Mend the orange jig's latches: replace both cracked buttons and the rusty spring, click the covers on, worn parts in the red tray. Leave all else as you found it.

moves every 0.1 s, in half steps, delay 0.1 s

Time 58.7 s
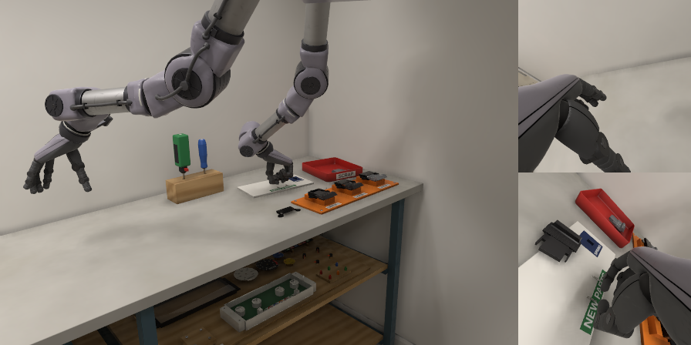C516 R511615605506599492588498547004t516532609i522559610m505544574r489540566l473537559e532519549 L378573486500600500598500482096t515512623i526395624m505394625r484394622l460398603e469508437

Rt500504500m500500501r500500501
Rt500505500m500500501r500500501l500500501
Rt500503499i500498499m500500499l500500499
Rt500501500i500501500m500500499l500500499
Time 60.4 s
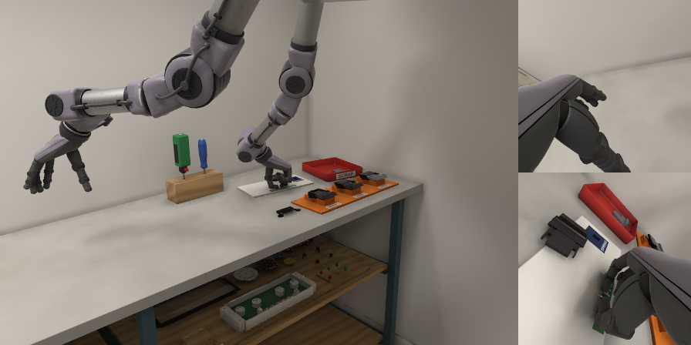C516 R510620606506599492589498545001t515534608i522558609m505543574r489540566l473537560e522519549 L378573486500600500598500482096t515512623i526395624m505394625r484394622l460398603e469508437

Rt500501500i500499500l500500499
Rt501504498i500496498m500500497r500500498l500500498
Rt501506498i500494498r500500497l500500497
Ri500495498m500500497
R501498498m500500497r500500497l500500497
R500494500t500502500i500499500m500500497r500500497
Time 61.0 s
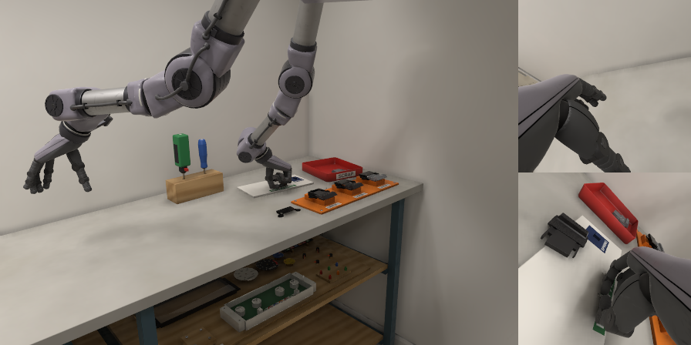C516 R511621606506599492589498545000t516539606i522553607m505543572r489540564l473537557e521519549 L378573486500600500598500482096t515512623i526395624m505394625r484394622l460398603e469508437

R502490501t500501501i500500501m500500497l500500498
R500486500i500499500m500500497r500500497l500500498
R501472498i500499500m500500497l500501498
R506458494i500499500r500501498
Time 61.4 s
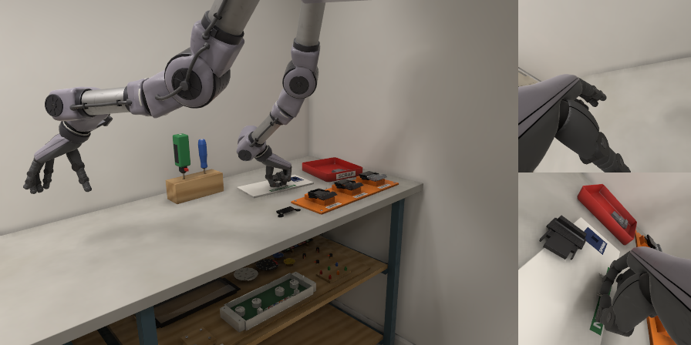C516 R510619606506599492589498545000t516540607i521553608m505543568r489540560l473537555e525519549 L378573486500600500598500482096t515512623i526395624m505394625r484394622l460398603e469508437

R523454472500500504500m500501499r500501500l500501500
R542460446501498510500m500500501
R558474426500498514500t500501500
R561492420501498517500t500502500i500499500m500500501
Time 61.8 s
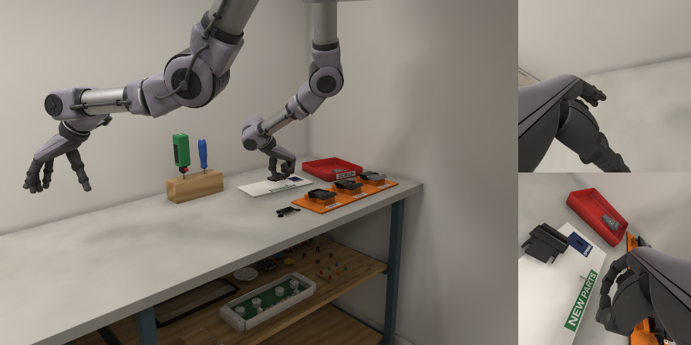C516 R515609600503600493589501546000t516540607i521553608m505544566r488541559l473538554e546518548 L378573487500600500598500482096t515512623i526395624m505394625r484394622l460398603e469508437

R562500419501498520500t500502499i500498499
R563502417501498520500t500503499i500497499m500501499r500501499l500501499
R562502419502498518500m500501498
R557502423502498516500t500502499
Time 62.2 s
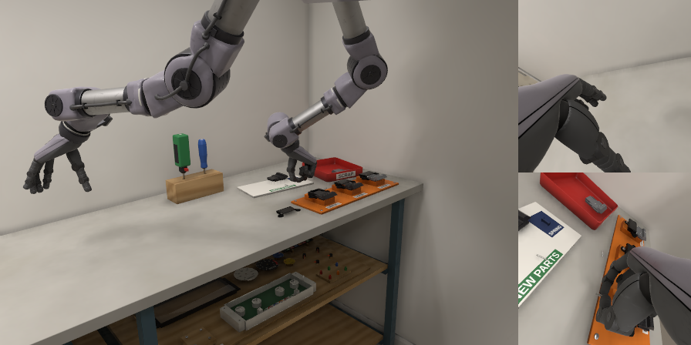C516 R528608582489599494587512548000t516540608i521553608m505544567r488541559l473539554e571513539 L378573486500600500598500482096t515512623i526395624m505394625r484394622l460398603e469508437

R547508438501500510500t500501499i500499499
R532514459500500507500m500499501r500499501l500499501
R513510480m500499502
hold
